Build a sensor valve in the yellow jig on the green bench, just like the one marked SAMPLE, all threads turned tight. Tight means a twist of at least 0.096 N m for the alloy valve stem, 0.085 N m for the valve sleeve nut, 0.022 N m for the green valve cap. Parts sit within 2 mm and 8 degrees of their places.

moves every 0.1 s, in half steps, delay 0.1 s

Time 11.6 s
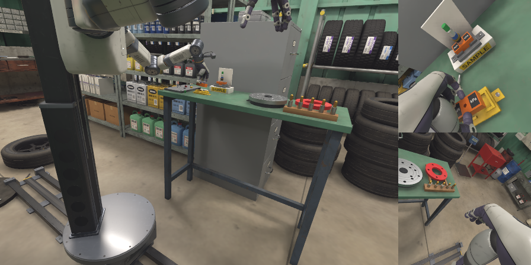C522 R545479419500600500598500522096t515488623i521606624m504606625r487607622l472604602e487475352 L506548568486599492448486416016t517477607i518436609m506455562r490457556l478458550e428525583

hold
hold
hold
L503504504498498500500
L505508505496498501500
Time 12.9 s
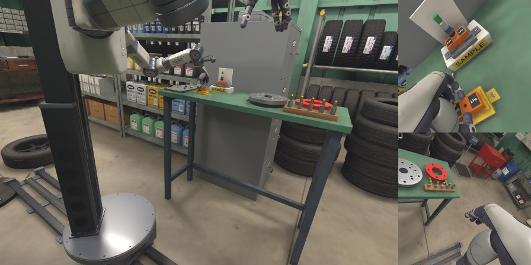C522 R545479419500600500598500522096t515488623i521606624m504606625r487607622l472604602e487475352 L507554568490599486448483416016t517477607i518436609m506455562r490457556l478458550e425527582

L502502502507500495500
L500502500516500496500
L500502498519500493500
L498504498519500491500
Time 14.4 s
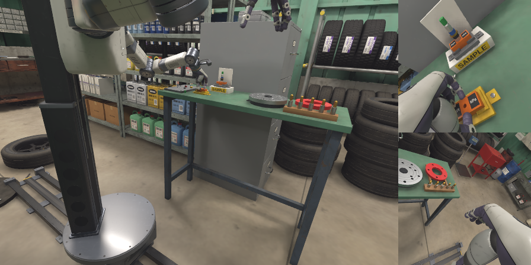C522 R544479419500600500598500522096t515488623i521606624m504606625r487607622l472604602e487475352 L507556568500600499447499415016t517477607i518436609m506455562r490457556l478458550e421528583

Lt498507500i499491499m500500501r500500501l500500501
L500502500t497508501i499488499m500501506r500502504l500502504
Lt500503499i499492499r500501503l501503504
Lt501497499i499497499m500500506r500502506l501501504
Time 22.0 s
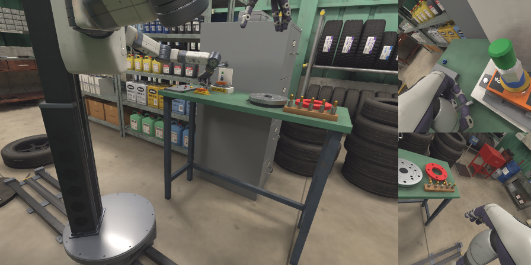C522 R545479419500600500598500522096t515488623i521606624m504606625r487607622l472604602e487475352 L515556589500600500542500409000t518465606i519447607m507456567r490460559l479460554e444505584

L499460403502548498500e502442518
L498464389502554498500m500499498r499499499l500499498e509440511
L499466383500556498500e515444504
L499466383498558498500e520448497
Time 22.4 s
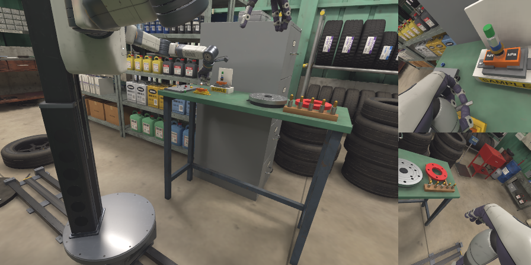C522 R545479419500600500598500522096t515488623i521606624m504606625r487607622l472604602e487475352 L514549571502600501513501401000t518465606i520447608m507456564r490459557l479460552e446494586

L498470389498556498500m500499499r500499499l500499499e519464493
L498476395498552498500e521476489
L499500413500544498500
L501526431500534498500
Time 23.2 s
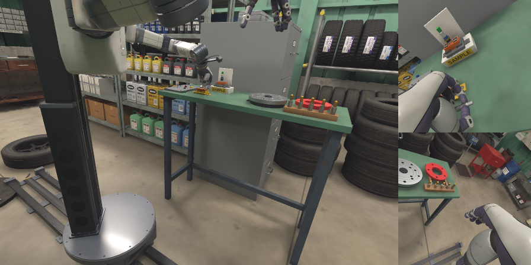C522 R545479419500600500598500522096t515488623i521606624m504606625r487607622l472604602e487475352 L514554542504600498465500406000t518465606i520447608m506455563r490458556l478458551e451495583

L500540500
L500524500
L500514500
L500508500
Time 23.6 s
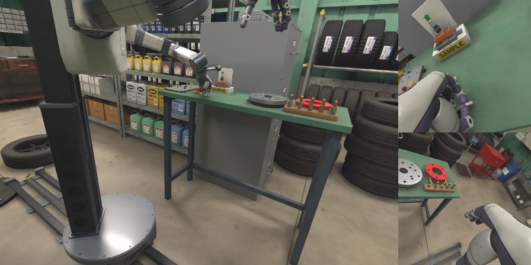C522 R545479419500600500598500522096t515488623i521606624m504606625r487607622l472604602e487475352 L514561542504600498464500407000t518465606i520447608m506455563r490458556l478458551e451497582

L500504500
L500502500
hold
hold
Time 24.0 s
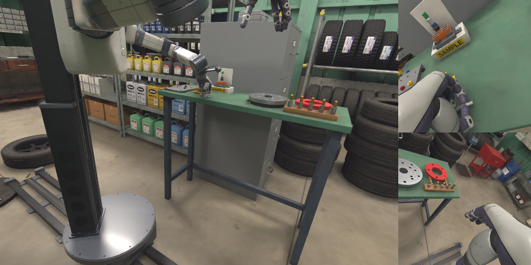C522 R545479419500600500598500522096t515488623i521606624m504606625r487607622l472604602e487475352 L514562542504600498464500407000t518465606i520447608m506455563r490458556l478458551e451497582

Lt501494497i501507495r500499500
Lt500498499i500502499r500499500
Lt500501500i500499500r500501500
Lt500504500i500497500r500501500
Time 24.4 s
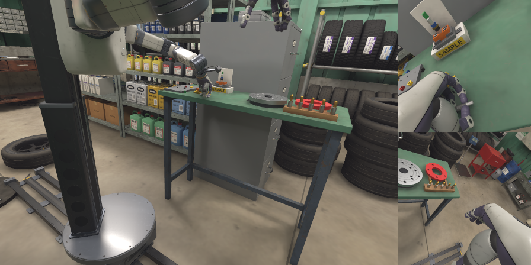C522 R545479419500600500598500522096t515488623i521606624m504606625r487607622l472604602e487475352 L514562542504600498464500407000t518465606i520447608m506455563r490457556l478458551e451497582

Lt500506500i499494499m500500501
Lt499509500i498487499m500501505r500501502l500501501
Lt500505500i498490500m500501506r500501506l501502505
Lt500501500i498494500m500500506l500501504
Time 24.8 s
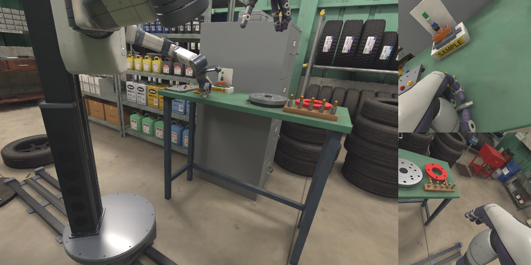C522 R545479419500600500598500522096t515488623i521606624m504606625r487607622l472604602e487475352 L514562542504600498464500407013t517474606i519435607m507456567r490459558l478460552e451497582

Lt500498500m500500506l501501506
Li499501500m500501505r500500502
L500494500m500501504r500500502l501501504
L500474500r500500502l500500502
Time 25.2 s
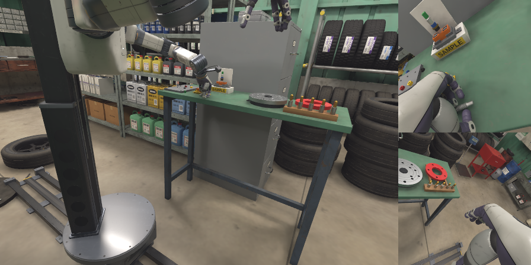C522 R545479419500600500598500522096t515488623i521606624m504606625r487607622l472604602e487475352 L514562542504600498464500407012t517472606i517434607m507456573r490459563l479461558e451497582

L500454500500504498500r500500502
L500448500500518498500r500500502l500500501
L498458502499538496500
L498476502495562493500e445470544
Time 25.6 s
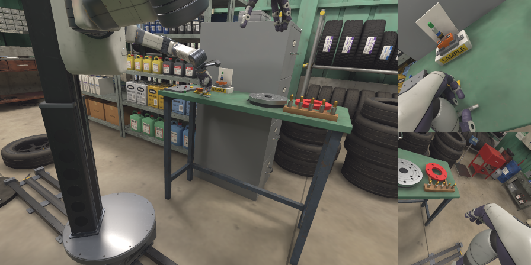C522 R545479419500600500598500522096t515488623i521606624m504606625r487607622l472604602e487475352 L514554542505600497454500411011t517472606i517435607m507457574r490459565l479461560e448493585

L498490502493580491500
L498500502491592491500
L498502502491598493500
L498504502489600495500e413478542
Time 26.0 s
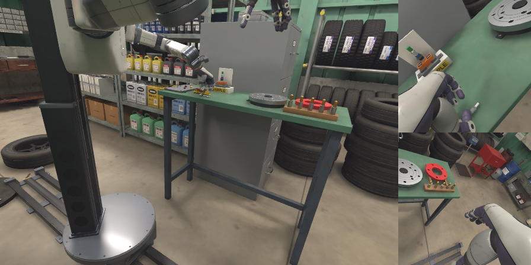C522 R544479419500600500598500522096t515488623i521606624m504606625r487607622l472604602e487475352 L514552542506599490419500442011t517472606i518435607m507457574r490459565l479461560e437490592

L500504502487598496500
L502502502487586496500e460466517
L502502502488576498500
L502500502490568499500
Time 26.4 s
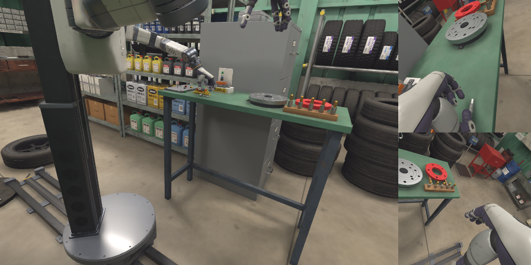C522 R544479419500600500598500522096t515488623i521606624m504606625r487607622l472604602e487475352 L514553542500598481400499499011t517472606i518435607m507457574r490459566l479461560e425486598

L504500501490564501500
L504500501492562501500
L504502499492564503500
L502502500493572505500e542522482
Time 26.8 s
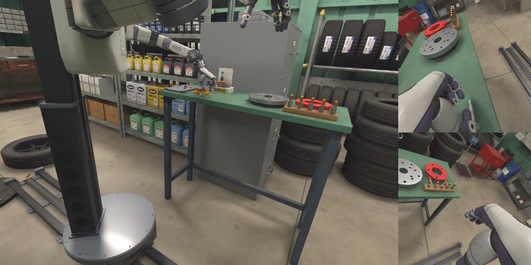C522 R545479419500600500598500522096t515488623i521606624m504606625r487607622l472604602e487475352 L514553542490597478408499539011t517472606i518435607m507457574r490459566l479461560e426483598

L501502496491584505500
L503500496489592508500
L503502494489598509500
L505502493493598511500e608518429
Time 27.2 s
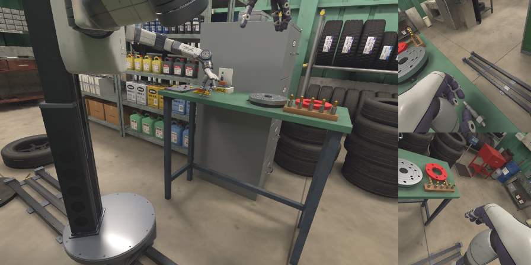C522 R544479419500600500598500522096t515488623i521606624m504606625r487607622l472604602e487475352 L514553542475595482441500581011t517472606i518435607m507457574r490459566l479461560e436489593

L503502494495600511500
L501502494500596512500
L501502494500590512500
L499502496503574510500
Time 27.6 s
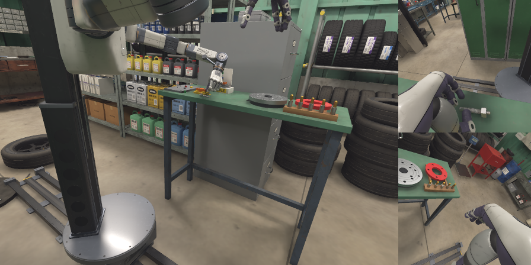C522 R545479419500600500598500522096t515488623i521606624m504606625r487607622l472604602e487475352 L514554541462592499500501600011t517472606i518435607m507457574r490459566l479461560e456492579

L500500498503556508500e552494435
L498500500504536503500
hold
hold
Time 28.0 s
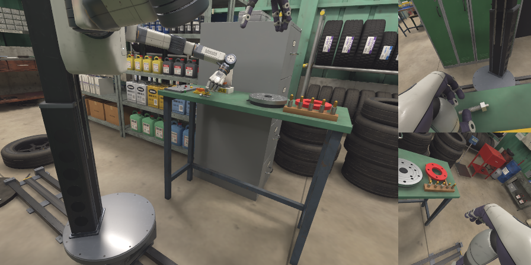C522 R545479419500600500598500522096t515488623i521606624m504606625r487607622l472604602e487475352 L514554541460591513533501594011t517472606i518435607m507457574r490459566l479461560e467492566

hold
hold
L502512498500512500500
L502524498500524500500
L502536498500522500500
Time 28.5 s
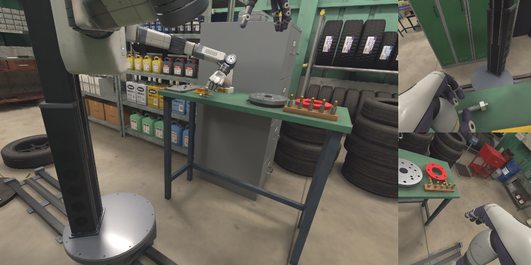C522 R544479419500600500598500522096t515488623i521606624m504606625r487607622l472604602e487475352 L514555541461591516538500593011t517472606i518435607m507457574r490459566l479461560e469493563

L502538500
L500532500
L500520500
L500508500500500500500
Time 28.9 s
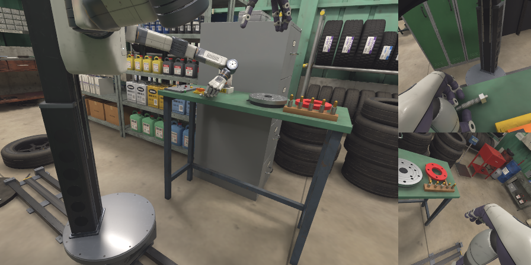C522 R545479419500600500598500522096t515488623i521606624m504606625r487607622l472604602e487475352 L514561541462591519544500590011t517472606i518435607m507457574r490459566l479461560e470496560

hold
hold
hold
hold
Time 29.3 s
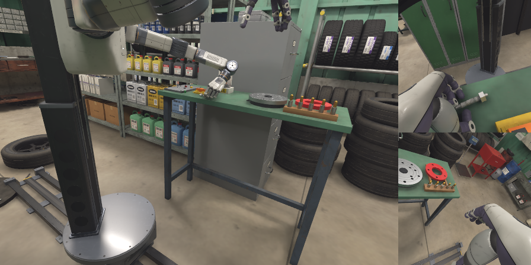C522 R545479419500600500598500522096t515488623i521606624m504606625r487607622l472604602e487475352 L514562541462591519544500590011t517472606i518435607m507457574r490459566l479461560e470497559

Lt500495500i500504500
L500502500
Li500505500
Li500505500
Lt500499500i501505500
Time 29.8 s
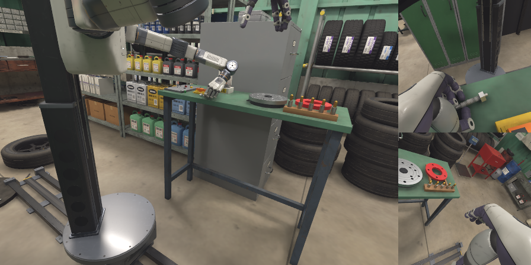C522 R545479419500600500598500522096t515488623i521606624m504606625r487607622l472604602e487475352 L514562541462591519544500590004t518467606i518439608m507457574r490459566l479461560e470497559

Lt500502500i501505500
Lt500504500i501505500
Li500505500
Li500504500
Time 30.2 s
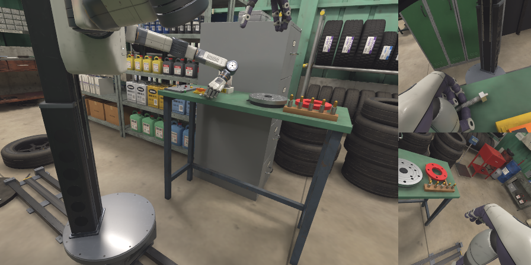C522 R545479419500600500598500522096t515488623i521606624m504606625r487607622l472604602e487475352 L514562541462591519544500590003t518469606i519445608m507457574r490459566l479461560e470497559

Lt500497500i500501499l500500499
Lt500494499i500502498m500500497r500500497l501500497
hold
Lt500496499i501504498m500500497r500500497
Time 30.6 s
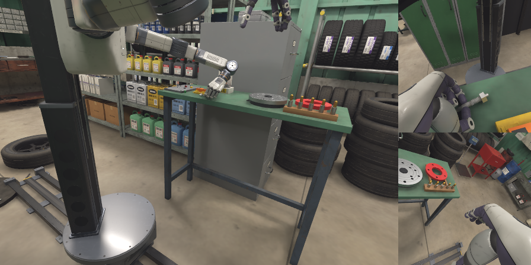C522 R545479419500600500598500522096t515488623i521606624m504606625r487607622l472604602e487475352 L514562541462591519544500590000t518466606i519447607m507456572r490459563l479461557e470497559

Lt500497499m500500497r500500497l501500497
L500494500m500500497
L500480500m500500497r500500497
L499462506497496494500m500500497r500500497l500500498
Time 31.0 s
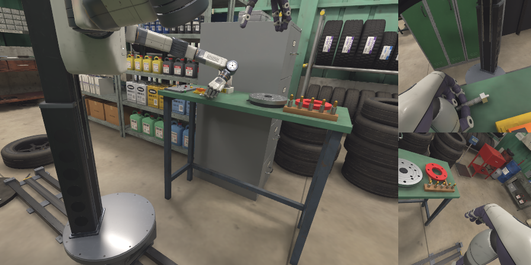C522 R545479419500600500598500522096t515488623i521606624m504606625r487607622l472604602e487475352 L514561541462591519544500590000t518465606i519446608m507456568r490460560l480461555e470496560

L496442515492486483500e461460572
L491432527488470467500i501506497m500500497r500499497l500499498
L487428536483456450500t500496498m500500497
L483432543484446438500t500495498i501507496l500499499
